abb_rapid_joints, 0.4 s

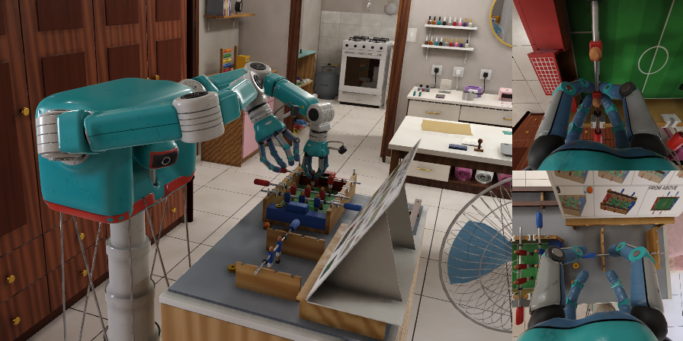R joints 105 13 -70 91 -112 98 52, 441 80 252, 57 -4 -82, -60 -71 -38, 44, tips 0 -29 123, 29 0 123, 0 29 123, -29 0 123. L joints 56 91 -66 102 -85 76 -21, 401 489 81, -3 0 -100, 71 -71 -2, 15, tips 0 13 123, 15 0 122, 0 -15 123, -14 0 123. Torso joints 489. Base. Camera 852 -1131 675, -36 87 -33, 92 39 4
T_ROB_R: MoveAbsJ [104.9,12.9,-70.2,90.9,-111.9,98.5,52.4], vmax, fine, tool0;
T_ROB_R: g_MoveTo 44.3;
T_ROB_R: Set_thumb [0.0,-29.0,123.2];
T_ROB_R: Set_index [29.0,0.0,122.8];
T_ROB_R: Set_middle [0.0,28.8,122.9];
T_ROB_R: Set_ring [-29.1,0.0,122.8];
T_ROB_L: MoveAbsJ [55.9,90.9,-66.4,101.9,-84.8,76.1,-21.2], vmax, fine, tool0;
T_ROB_L: g_MoveTo 14.8;
T_ROB_L: Set_thumb [0.0,13.1,122.7];
T_ROB_L: Set_index [14.9,0.0,122.3];
T_ROB_L: Set_middle [0.0,-15.1,123.2];
T_ROB_L: Set_ring [-13.6,0.0,123.0];
Set_torso [489.0];
Set_base [0.0,0.0,0.0];

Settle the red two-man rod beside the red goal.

T_ROB_R: Set_thumb [0.0,-29.2,123.1];
T_ROB_R: Set_index [28.9,0.0,122.9];
T_ROB_R: Set_middle [0.0,28.6,122.9];
T_ROB_R: Set_ring [-29.5,0.0,123.0];
T_ROB_L: MoveAbsJ [55.9,91.0,-66.4,101.8,-84.7,76.2,-21.2], vmax, fine, tool0;
T_ROB_L: g_MoveTo 26.1;
T_ROB_L: Set_thumb [0.0,20.2,123.0];
T_ROB_L: Set_index [22.0,0.0,122.7];
T_ROB_L: Set_middle [0.0,-22.2,123.3];
T_ROB_L: Set_ring [-20.9,0.0,123.1];
Set_base [0.1,0.0,0.0];
